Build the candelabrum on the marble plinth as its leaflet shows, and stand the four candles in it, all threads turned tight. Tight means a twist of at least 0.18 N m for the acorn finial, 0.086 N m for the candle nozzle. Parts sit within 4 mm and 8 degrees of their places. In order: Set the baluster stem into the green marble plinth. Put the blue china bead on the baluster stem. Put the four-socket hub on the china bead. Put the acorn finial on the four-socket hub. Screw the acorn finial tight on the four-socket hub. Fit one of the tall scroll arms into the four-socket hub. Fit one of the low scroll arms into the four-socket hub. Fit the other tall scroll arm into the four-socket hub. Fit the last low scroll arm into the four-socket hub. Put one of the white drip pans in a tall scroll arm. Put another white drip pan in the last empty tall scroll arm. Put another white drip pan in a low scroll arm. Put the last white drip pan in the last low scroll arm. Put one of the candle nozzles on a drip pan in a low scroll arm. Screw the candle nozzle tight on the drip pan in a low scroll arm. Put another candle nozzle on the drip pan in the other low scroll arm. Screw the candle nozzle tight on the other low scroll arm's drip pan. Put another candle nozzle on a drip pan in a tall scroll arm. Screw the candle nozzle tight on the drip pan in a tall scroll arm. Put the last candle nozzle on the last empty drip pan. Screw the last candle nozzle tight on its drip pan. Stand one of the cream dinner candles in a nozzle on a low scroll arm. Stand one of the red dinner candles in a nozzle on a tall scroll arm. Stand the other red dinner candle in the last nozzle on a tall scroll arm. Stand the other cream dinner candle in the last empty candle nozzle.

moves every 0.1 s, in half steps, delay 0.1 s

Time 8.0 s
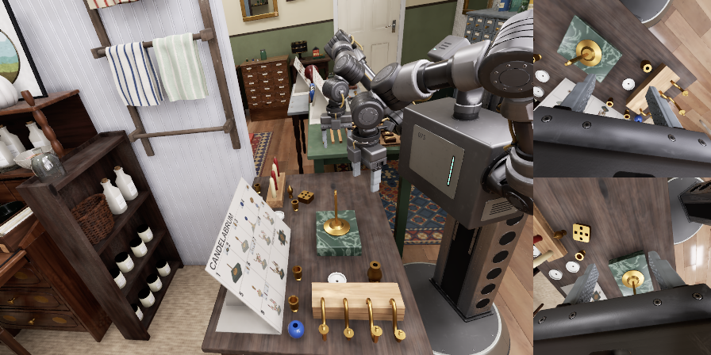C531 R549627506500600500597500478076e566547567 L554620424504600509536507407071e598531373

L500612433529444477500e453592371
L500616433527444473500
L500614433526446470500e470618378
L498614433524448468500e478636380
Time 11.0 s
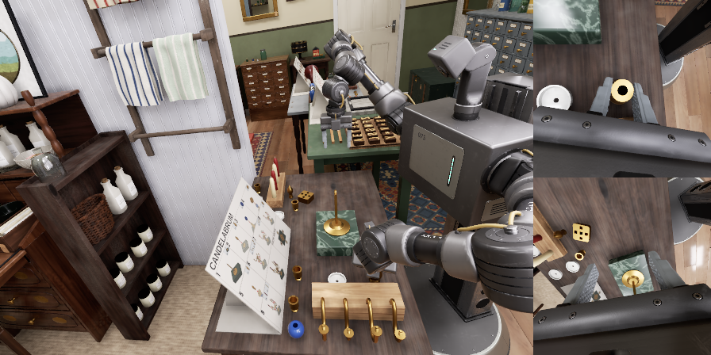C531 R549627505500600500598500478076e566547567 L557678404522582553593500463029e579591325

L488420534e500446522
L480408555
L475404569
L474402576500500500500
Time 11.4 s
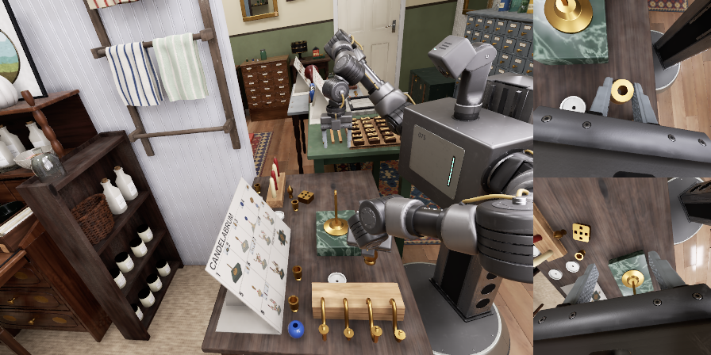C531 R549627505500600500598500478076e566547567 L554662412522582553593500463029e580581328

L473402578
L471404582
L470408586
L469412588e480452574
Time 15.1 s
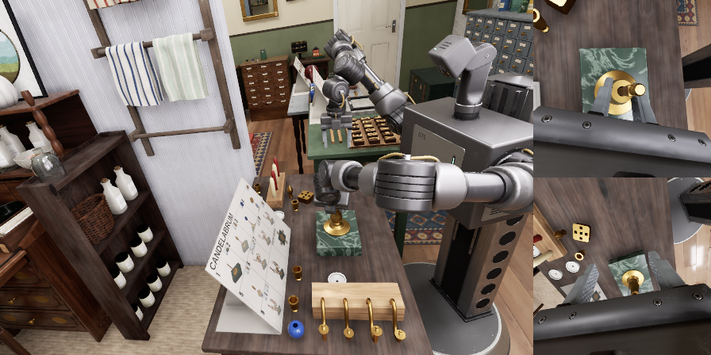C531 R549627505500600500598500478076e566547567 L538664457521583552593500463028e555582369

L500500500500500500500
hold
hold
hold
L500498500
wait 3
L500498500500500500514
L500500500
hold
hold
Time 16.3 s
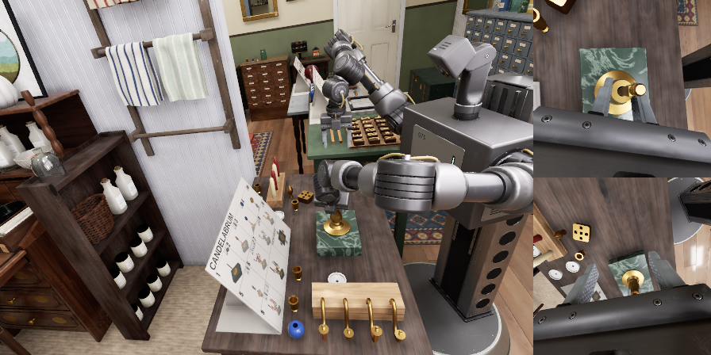C531 R549627505500600500597500478076e566547567 L538664457521583552593500463030e555582369

hold
L498490491
L495476483500498502522
L488458467498494498500
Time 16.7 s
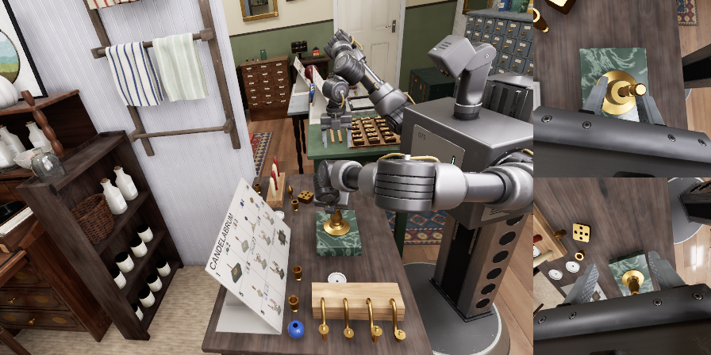C531 R549627505500600500598500478076e566547567 L538664456521583552593500463042e556582368

L482446454493486493500
L476454445487468483500
L472474442480450474500
L472494442476436465500
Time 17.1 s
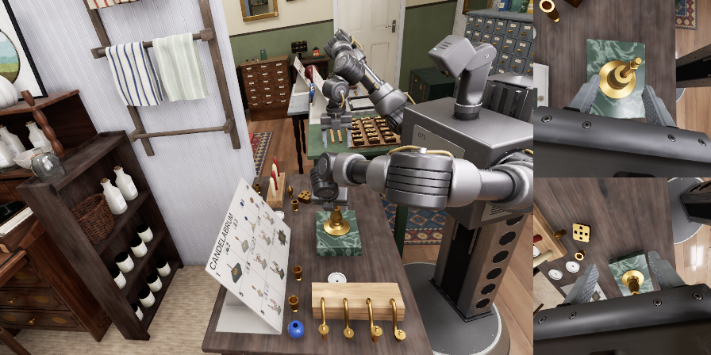C531 R549627505500600500598500478076e566547567 L534654448519584551596494473064e560576363

L472502444474430465500
L471504446474428467500
L471506446476428467500
L473506446475426469500
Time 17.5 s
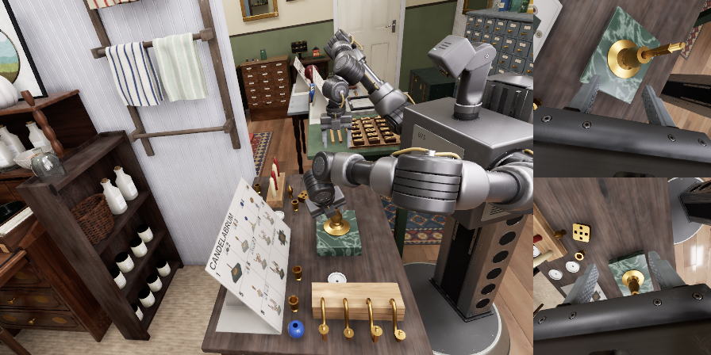C531 R549627505500600500597500478076e566547567 L529654437518588545593470521064e561576360

L473506446475426469500
L473506448477426471500
L473508448476426473500
L473508446476424475500e501502496
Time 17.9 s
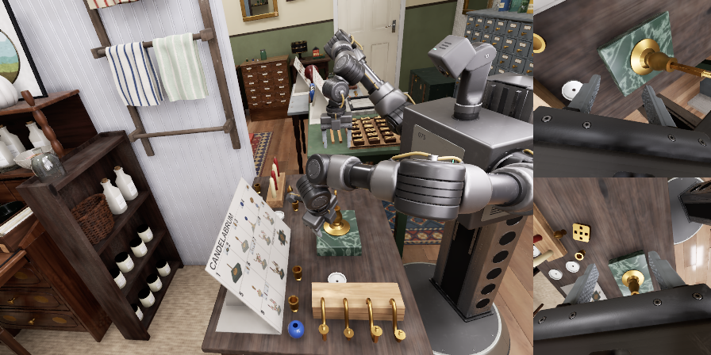C531 R549627505500600500597500478076e566547567 L523655426516591539561460568064e561578357

L473508446478424476500e500502498
L473510448480424476500e498506498
L473512448480422478500
L473514448479422480500
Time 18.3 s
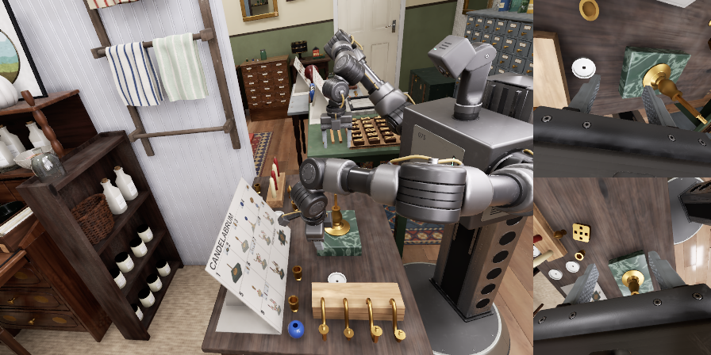C531 R549627505500600500598500478076e566547567 L519657417513593534518464592064e561579357

L473514448479422480500
L475514449481422482500
L475514449481420482500
L473516448481422484500e497502508
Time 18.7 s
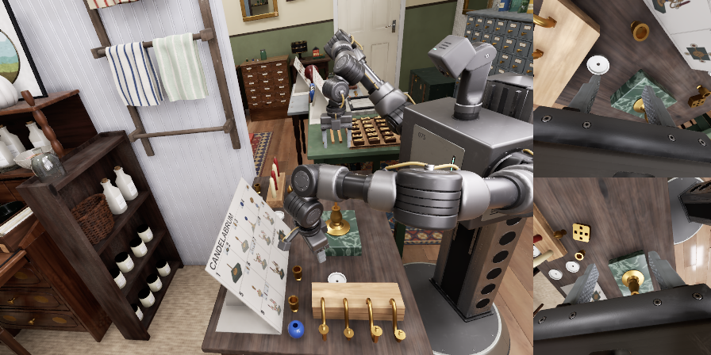C531 R549627505500600500598500478076e566547567 L513660405510596526456481588064e560582356

L473518450483422485500e496500509
L475518451482420488500e497500508
L475520451484418489500e497506504
L475520449483418491500
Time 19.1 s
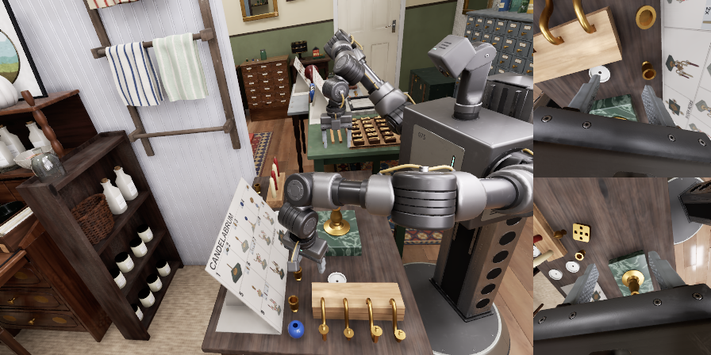C531 R549627505500600500597500478076e566547567 L508663396508597521419495558064e559583357

L475520449485418491500e493510507
L475522451485420493500e493514507
L473522450485418493500e490520510
L475522451487418495500e490520508
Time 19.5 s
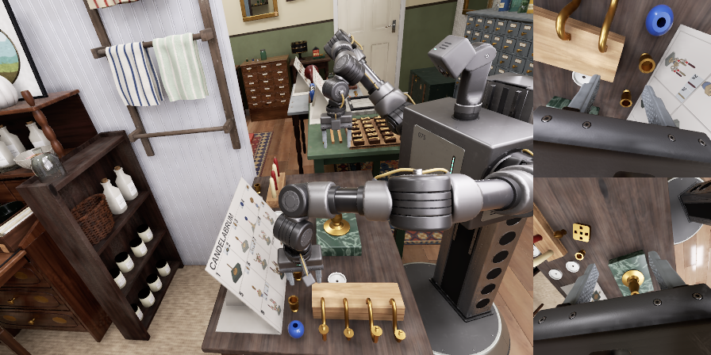C531 R549627505500600500597500478076e566547567 L502667384505599513400505498064e558585358

L475522449486418497500e490518508
L475524449486418497500e492522509
L475522451488418500500
L476526453489422502500
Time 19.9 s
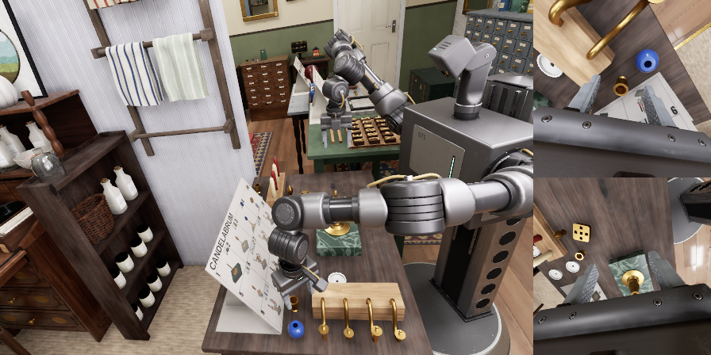C531 R549626505500600500598500478076e566547567 L497672374503600506417505444064e556589360

L479530458491430502500e490526508
L485534469494452501500
L491536484496476501500
L496532497498492502500
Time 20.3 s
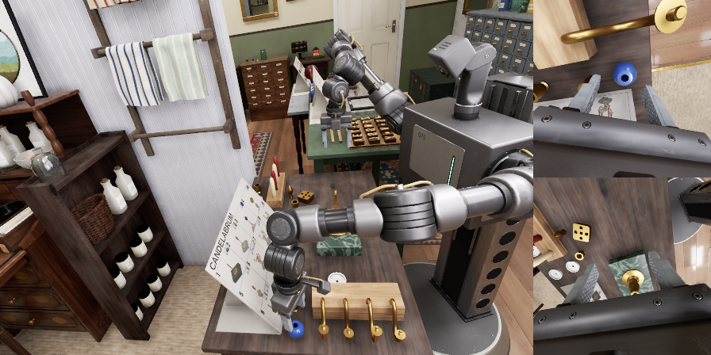C531 R549627505500600500597500478076e566547567 L494677366501600501450501414064e554595362

hold
hold
hold
hold
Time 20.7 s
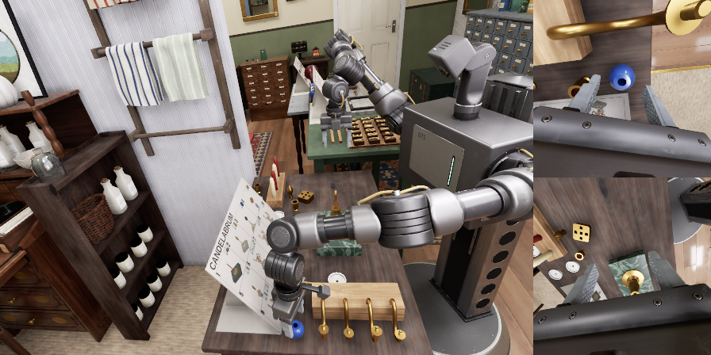C531 R549627505500600500598500478076e566547567 L493682365500600500455500410064e553598362

L500512500
L500524500
L500536500
L500540500
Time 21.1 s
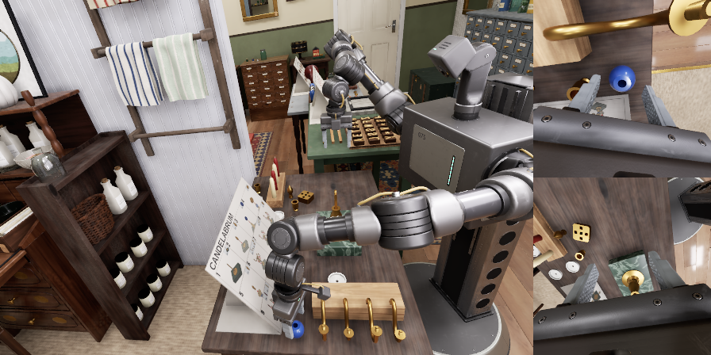C531 R549627505500600500597500478076e566547567 L493684365500600500455500411064e553600362

L500540500
L500534500500500500468
hold
L500506500
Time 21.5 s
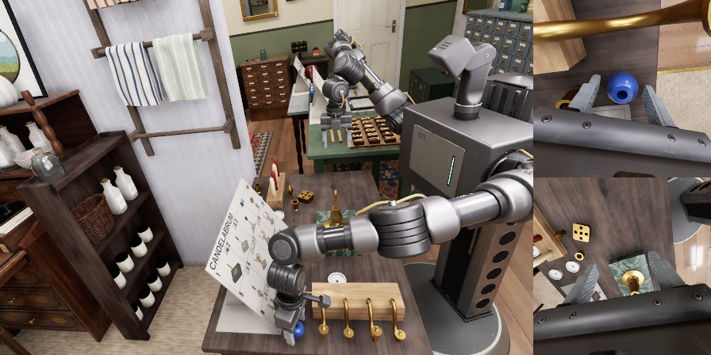C531 R549627505500600500597500478076e566547567 L493692365500600500455500411064e552605362

hold
hold
hold
L500496500
L500478500
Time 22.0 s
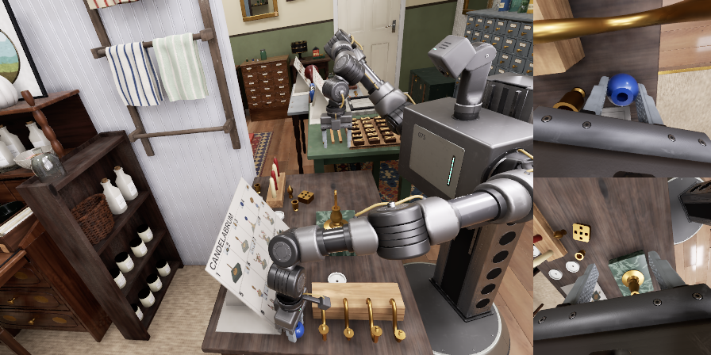C531 R549627505500600500597500478076e566547567 L493692365500600500455500411040e552605363

L504454503500502500500
L510428520500512500500
L521408541500522500500
L531396563500532498500e521414496
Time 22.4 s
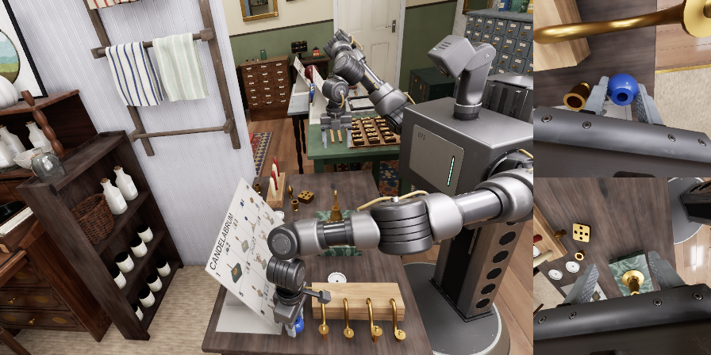C531 R549627505500600500598500478076e566547567 L493687366500600500454500411040e553600361

L541396577500538498500e523404506
L548406592500544498500e526406515
L552418601500544498500e525418521
L555428610500544498500e522424533
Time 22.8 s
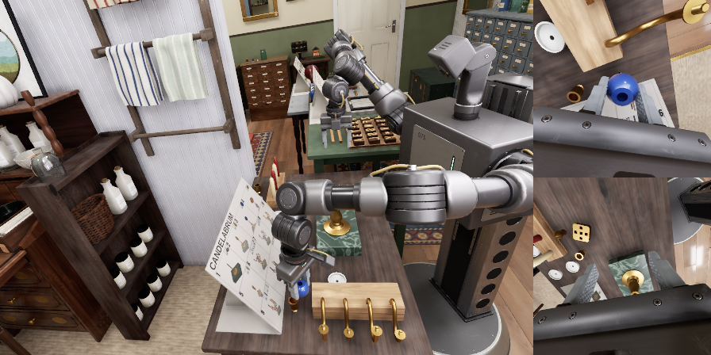C531 R549627505500600500597500478076e566547567 L500665381500600500432499426040e558582362

L556436612500544498500e521428541
L560442617500544498500e518438546
L562448617502544498500e515450550
L559450619502542500500
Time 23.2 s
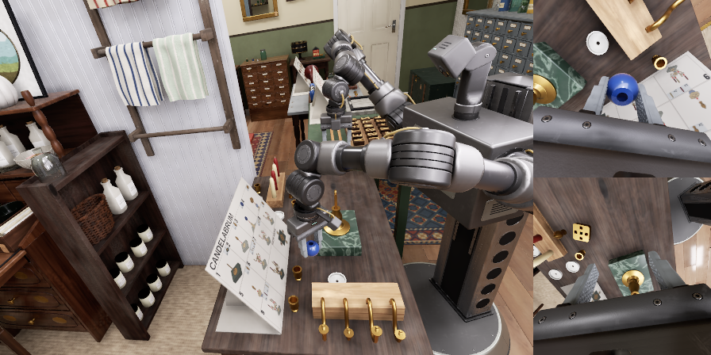C531 R549627505500600500597500478076e566547567 L511652403500600499413500450040e562568369

L559452619500542500500
L559454619500542498500
L561456619500542498500
L559456619502542498500
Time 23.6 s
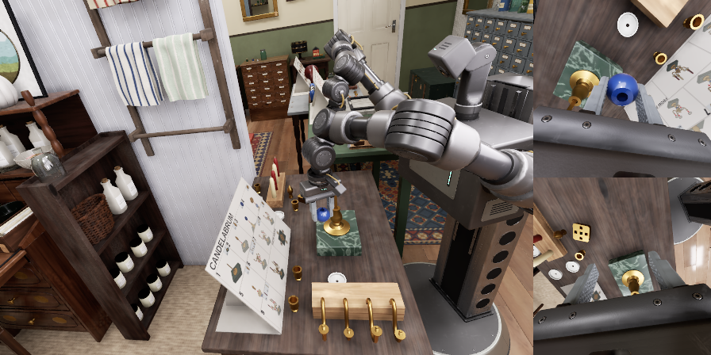C531 R549627505500600500598500478076e566547567 L523642427500600499403500477040e564560381

L558458613502540500500e524464580
L549470597500534500500
L541484577500528500500
L522510545502516498500
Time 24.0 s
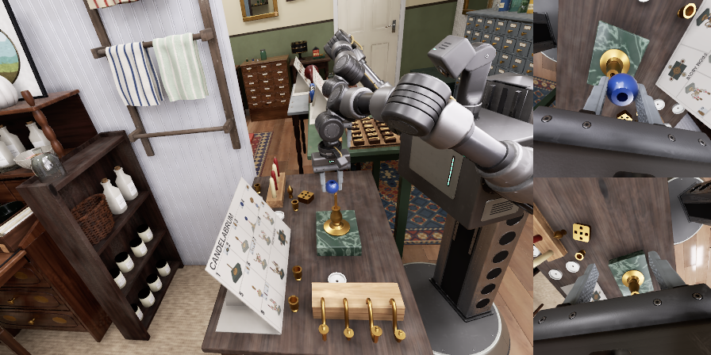C531 R549627505500600500598500478076e566547567 L534634449500600499400500504040e569553397

L509526516
L500524500
L498510498500500500500
L500500500
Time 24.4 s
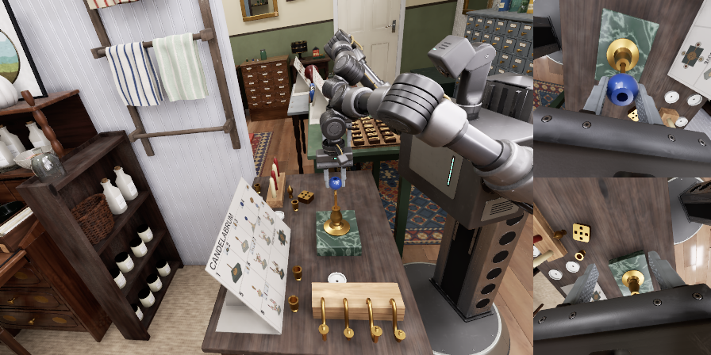C531 R549627505500600500598500478076e566547567 L537638455501600500401501511040e567555400

hold
hold
L500508500500500502500
L502516500
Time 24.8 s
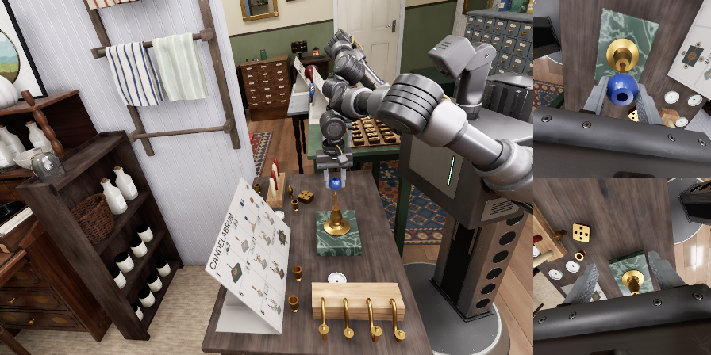C531 R549627506500600500597500478076e566547567 L537638455501600500401501511040e567555401

L502524500
L502528500
L500532500
L500536500
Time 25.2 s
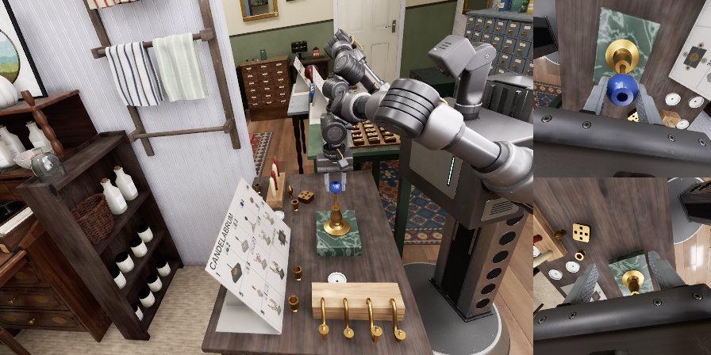C531 R549627505500600500597500478076e566547567 L538642455500600500401500511040e566557400

L500548500
L500558500
L500556500
L500542500
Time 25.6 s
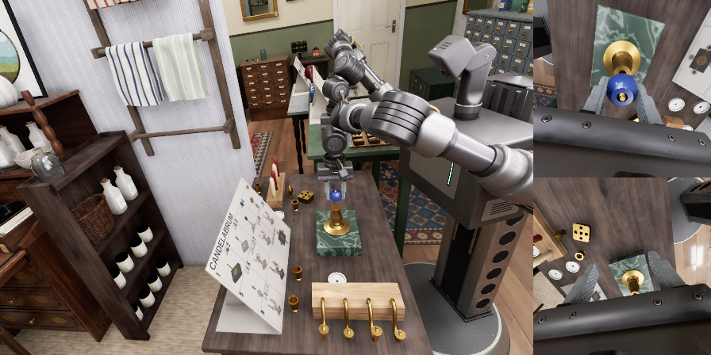C531 R549627505500600500598500478076e566547567 L537651455500600500401500511040e562563400

L502530500e493512503
L502522500
hold
L500504500
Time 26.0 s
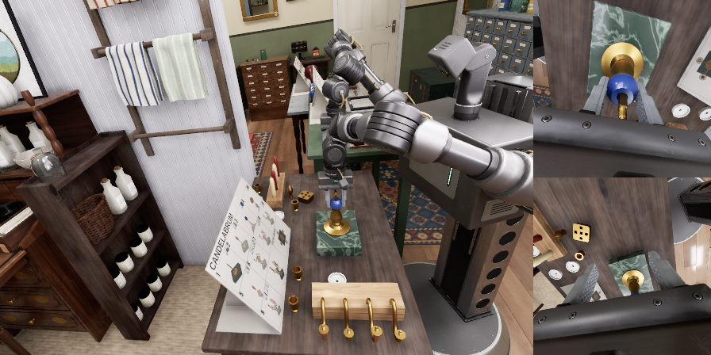C531 R549627505500600500598500478076e566547567 L537658455500600500401500511040e560567401

hold
hold
L500500500
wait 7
L500500500500500500516
hold
hold
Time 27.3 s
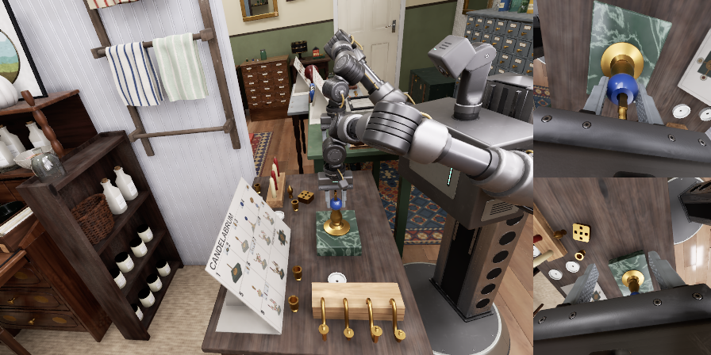C531 R549627505500600500597500478076e566547567 L537659455500600500401500511040e559567401

hold
hold
hold
R498502502500498500500 L500494500
R489514504500488500500 L500478500
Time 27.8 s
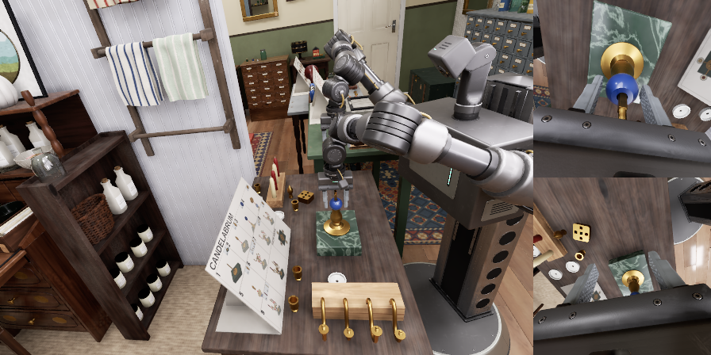C531 R549627505500600500598500478076e566547567 L537659455500600500401500511056e559567401

R476532510500476500500 L500458498500502500500
R461552515500462500500 L502436488500510500500
R445568520500450500500 L502430470500522500500
R434582524500438500500 L502452435500546500500
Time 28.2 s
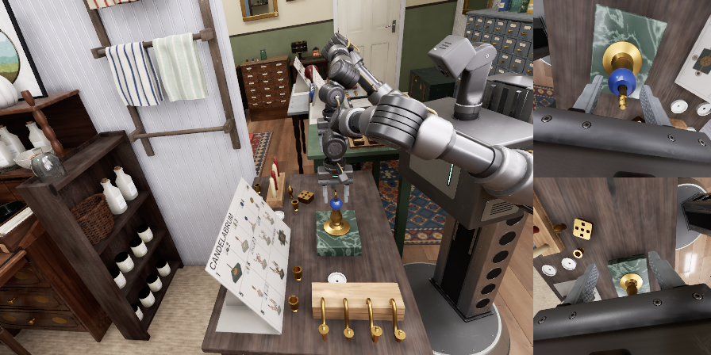C531 R546631507500600500599500489076e562551567 L537653455500600500401500513056e562562400

R428590527500432502500e450556505 L504484403500566500475
R425594529500428502500 L505506383500580498500e522476402
R426592527500428502500 L506512379500584498500
R427592529500430502500 L508512379498586500500
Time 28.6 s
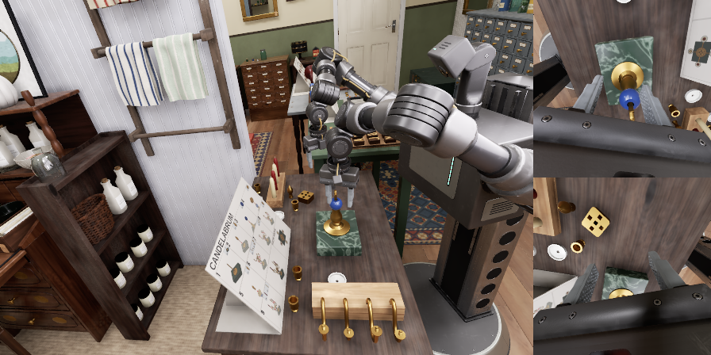C531 R533647512501600500595499531076e552562568 L538645441499600500411499545056e567556385

R430588528500434502500 L508510381498586500500
R443578522500446502500e464562497 L508510381500584500500
R461566513502464502500e471556503 L507510383500582500500
R480552507502482502500e480542500 L506510389500578500500
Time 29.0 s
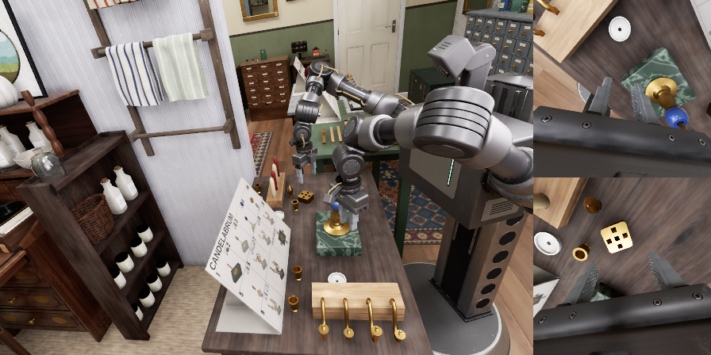C531 R518667518501600500568499573076e543574568 L540648414500600500458500591031e573554365

R493538503500492502500 L506508403498570500500
R500520500 L505506428498552500500
R500506500 L502504454498534500500e519496477
L502502478500518500500
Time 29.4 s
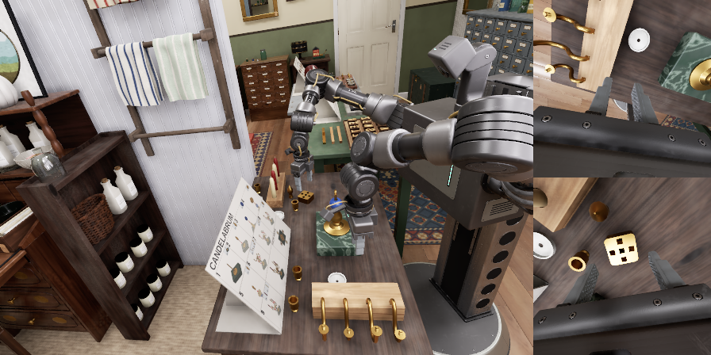C531 R515675518500600500561500579076e540581568 L541650395500600500504500600031e580554352

R500500500
hold
hold
R500514500
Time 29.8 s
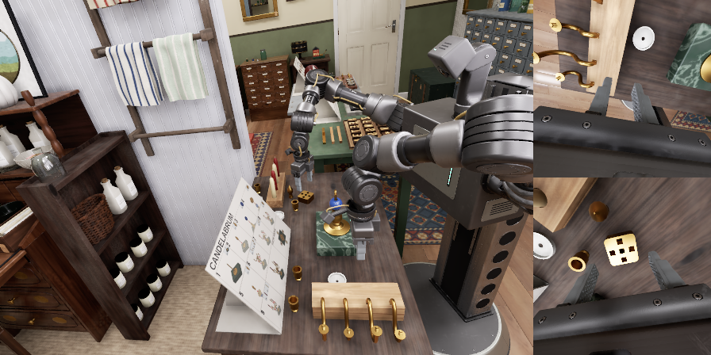C531 R515675518500600500561500579076e540581568 L541650392500600500512500599031e581553350

R500528498500502500500
R500540498
R500544500e486544501
R500550500
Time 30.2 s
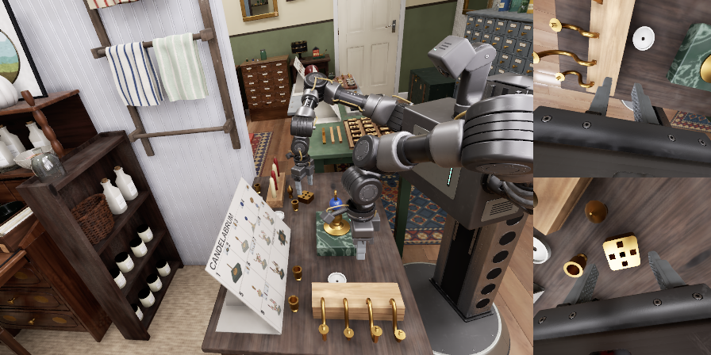C531 R515681518500600500562500578076e539584568 L541650392500600500511500599031e581553350

R502554500
R500548500
R500540500500500500468
R500522500
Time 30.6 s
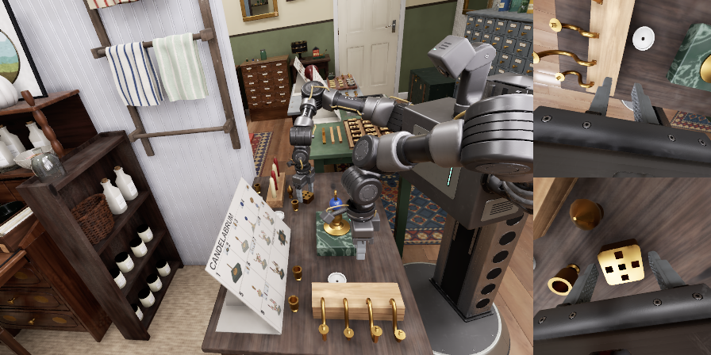C531 R515691518500600500562500578076e536592568 L541650392500600500511500599031e581553350

L500500500
hold
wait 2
R500496500
R500480500
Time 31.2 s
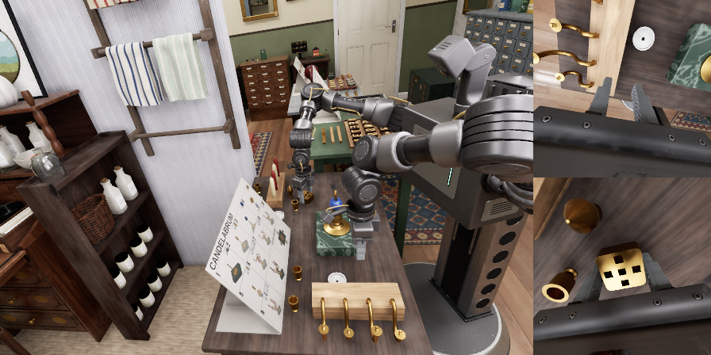C531 R515693518501600500562500578056e535594567 L541650392500600500511500599031e581553350

R503458496500496500500
R508436477500476500500
R516422456500454502500
R524418435500436500500e496436457
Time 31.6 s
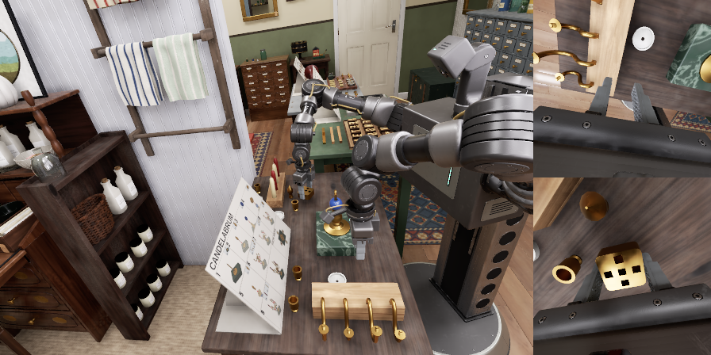C531 R516687517500600500558500582056e536590567 L541650392500600500511500599031e581553350

R530420428500424500500e496434446
R532426425500420500500e496438442
R533426423500418500500e499440441
R533426423500418500500e501440437
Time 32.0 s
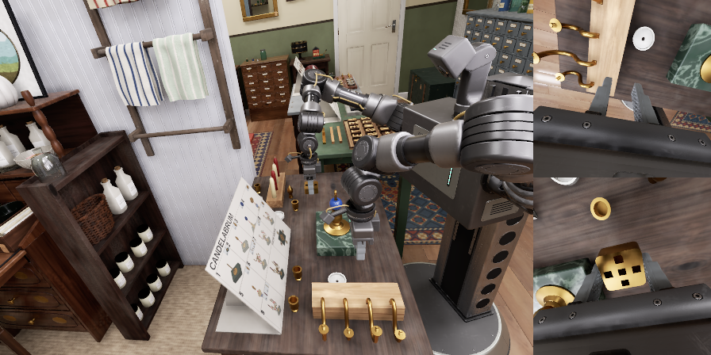C531 R522669502500600500505500600056e536578558 L541650392500600500511500599031e581553350

R531424422500416500500e506440436
R531426422500416500500e512442437
R531426422500418498500e516442438
R531426422500418498500e520444437
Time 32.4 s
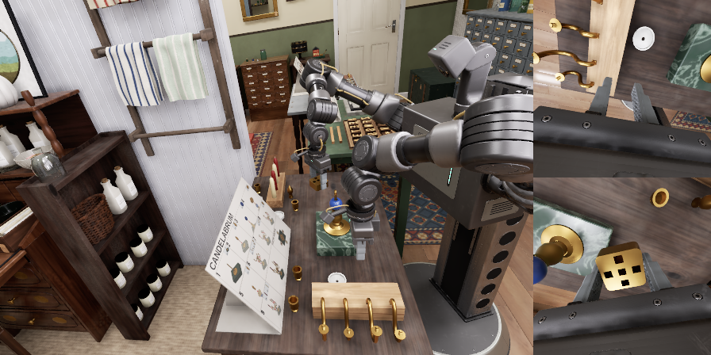C531 R528655486500600500449500586056e537566545 L541651392500600500511500599031e581553350

R530424424500418500500e524444437
R530426424498418500500e527446440
R532428427498420500500
R529444434500430500500
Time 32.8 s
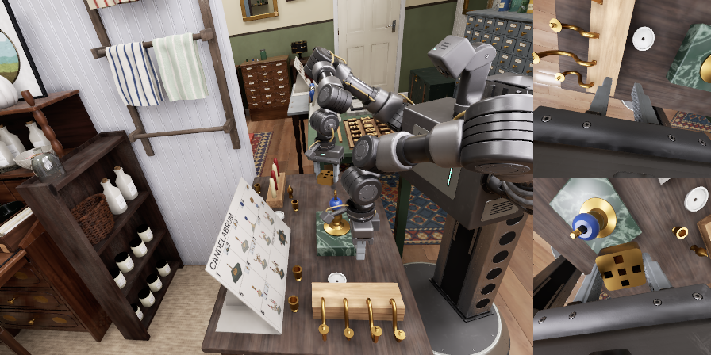C531 R533642473500600500414500551056e541554533 L541650392500600500511500599031e581553350

R522464445500444500500
R512496468500466500500
R505520487
R500522500
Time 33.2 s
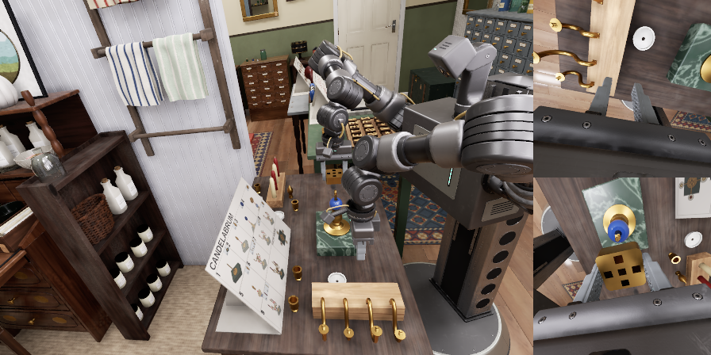C531 R538635462500600500401500513056e545549523 L541650392500600500511500599031e581553350

hold
R500498502500500500500
hold
R500498500
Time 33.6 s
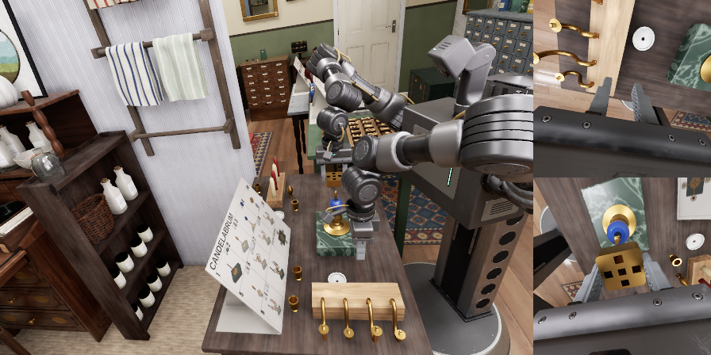C531 R538637462500600500401500513056e543551523 L541650392500600500511500599031e581553350

R499500492
R498500477
R498500467
R499504463
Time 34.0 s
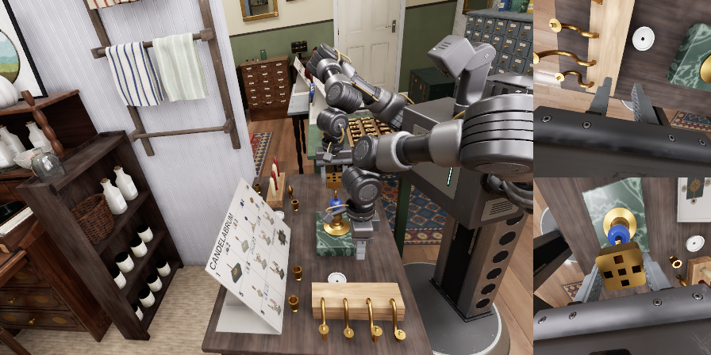C531 R538638459500600500401500513056e543551521 L541650392500600500511500599031e581553350

R499510473498500500500
R500518488
R500522498
R500524502
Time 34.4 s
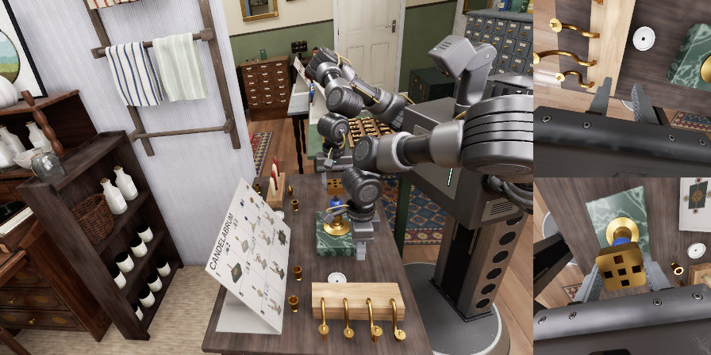C531 R538641455500600500401500513056e542553516 L541650392500600500511500599031e581553350

R500518500
hold
hold
hold
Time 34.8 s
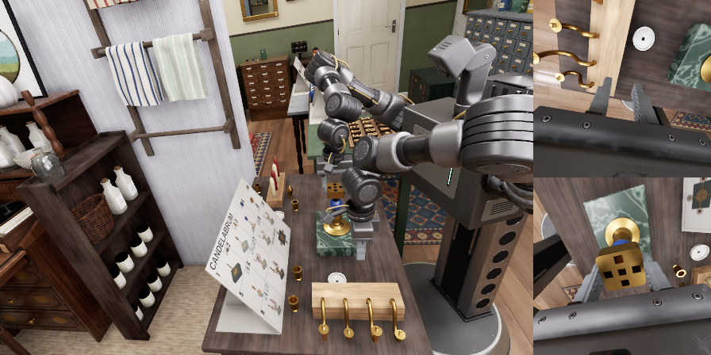C531 R537644455500600500401500513056e540555515 L541650392500600500511500599031e581553350

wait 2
R500500500
R500504500
R502508500
R502510500e501500494
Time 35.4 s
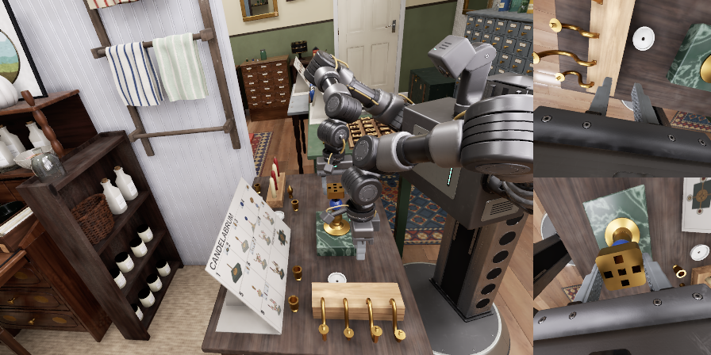C531 R537644455500600500401500513056e540555515 L541650392500600500511500599031e581553350

R500510500
R500510500
R502510500
R502510500
